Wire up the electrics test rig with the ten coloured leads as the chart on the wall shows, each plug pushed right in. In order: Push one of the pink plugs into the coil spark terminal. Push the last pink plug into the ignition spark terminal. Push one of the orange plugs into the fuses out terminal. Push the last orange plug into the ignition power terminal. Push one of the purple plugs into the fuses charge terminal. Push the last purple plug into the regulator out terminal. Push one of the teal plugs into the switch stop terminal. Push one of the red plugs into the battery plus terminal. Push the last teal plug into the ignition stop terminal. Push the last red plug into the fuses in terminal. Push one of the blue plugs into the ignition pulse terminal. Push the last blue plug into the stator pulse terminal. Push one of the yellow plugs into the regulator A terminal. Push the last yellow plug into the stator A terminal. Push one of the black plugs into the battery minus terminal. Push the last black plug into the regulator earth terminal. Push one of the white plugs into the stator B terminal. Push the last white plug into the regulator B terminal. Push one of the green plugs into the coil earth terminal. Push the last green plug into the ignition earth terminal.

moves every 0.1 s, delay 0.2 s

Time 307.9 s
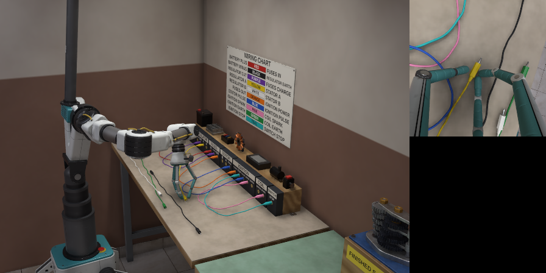C520 R473741727509593465403500475015t500473700i508504699m495504698e434656672

Rm495500503
Rt500505500i496498500m501498501
Rm502498501
Rt500505500i495497500m502498501
Rt500505500
Rt500505500
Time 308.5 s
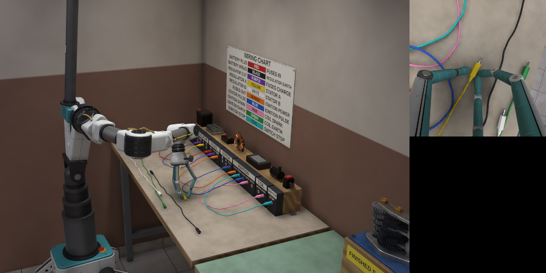C520 R474741727510593465403501475010t500477700i507503700m497503699e434656672

Rt500501500m499500501
Rt500509497i485493493m511493495
Rt500519493i473486486m522487488
R498495499t500526490i465481479m531482481
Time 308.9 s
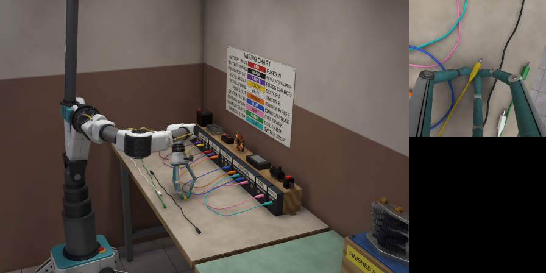C520 R474741727510593465403501475008t500478700i506502701m497502699e434656672

R498483500i466482480m530482482
R500471504500495500500
R503463510500487500500t500516495i474487487m522487489
R506466516500478500500t500515495i475487487m521487489
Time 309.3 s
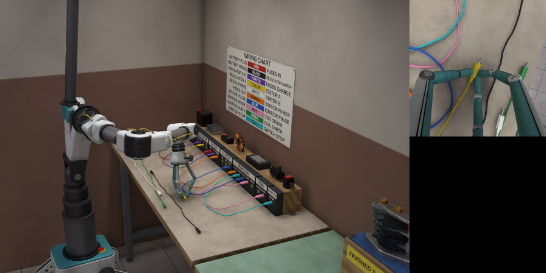C520 R474739727509593465403500475004t500482698i505501700m498502698e433656672

R509473522500470500500
R512480525500465500500
R513485527500463500500
R514487527500462500500
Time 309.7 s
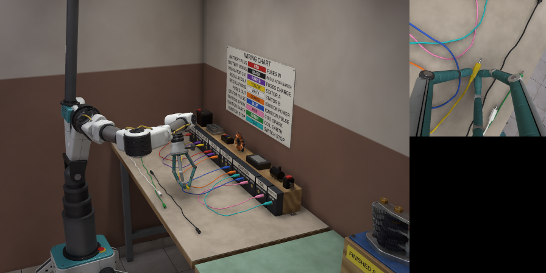C520 R477729732517593469412500452005t500482698i505501700m498502698e433654672

R514487528500462499500
R516488529500461499500
R518489533500461499500e502494503
R522491539500461500500
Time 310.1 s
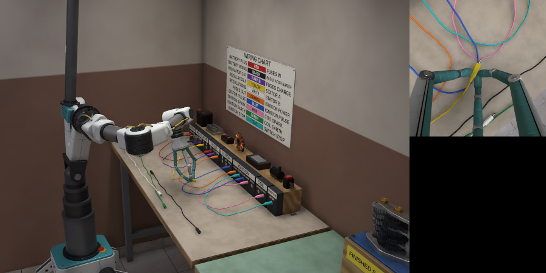C520 R482725742529593478439500421005t500482698i505501700m498502698e434653673

R527492547500462500500
R531495555500463500500
R534497561501464499500
R536499565501466499500t500517495i473486486m523486488
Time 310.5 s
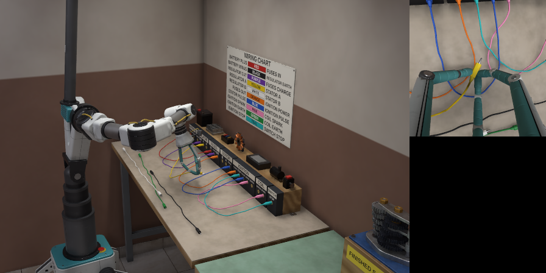C520 R490723755535593492478500402005t500482698i505501700m498502698e437649676

R537500567501467499500t500519494i470484484m526485486e529486540
R537503564501470500500t500522493i467483482m529483484e529489543
R537509556501474500500t500523492i466482481m530482483e526494541
R533514543501482499500
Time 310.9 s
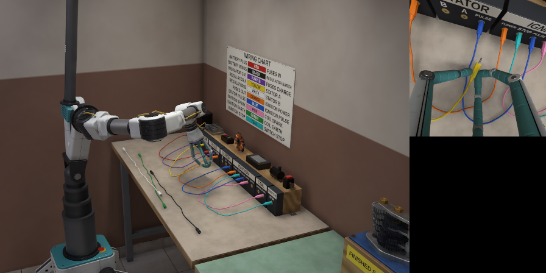C520 R503723777535593505516500401004t500482698i505501700m498502698e447644688

R528519529501489499500
R519517516
R511510507t500519493i470484483m526484485
R504504503t500515495i475487487m521487489
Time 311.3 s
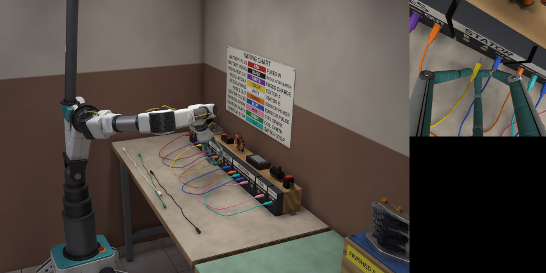C520 R513728791533594513535500406004t500482698i505501700m498502698e455642700

R500500501
hold
hold
R501499502t500517495i473486486m523486488
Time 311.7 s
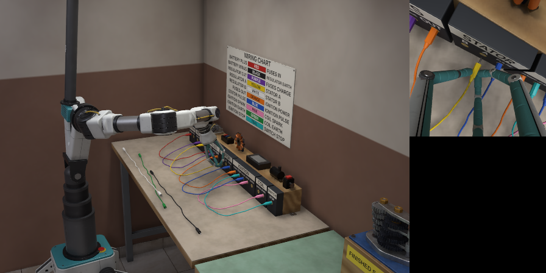C520 R516730792533593513536501407004t500482698i505501700m498502698e456643702

R504499503499501499500t500519494i471485484m525485486
R507500505
R509499506
R510499506
R509499505
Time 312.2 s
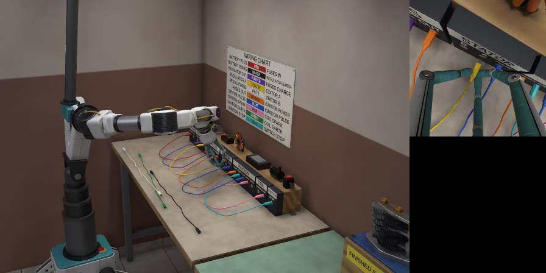C520 R517730793534593513536500407004t500482698i505501700m498502698e457643704

R505500502502500496500t500522492i467482481m529483483
R499502500503500492500t500525490i464480478m533481480
R497502499503500492500t500528489i461479475m536479477
hold
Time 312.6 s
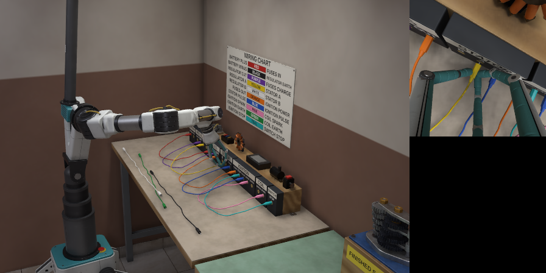C520 R519731794534593512535499406004t500482698i504501700m497502698e458643706

hold
hold
R499499500
hold
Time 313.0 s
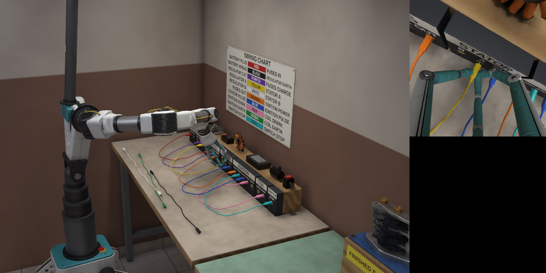C520 R519731794540590515535500407003t500483697i504501700m498502698e457644703

Rt500492500i503503500m495503501
Rt500489500
Rt500489500m495502501
Rt500495501
Rt500501501
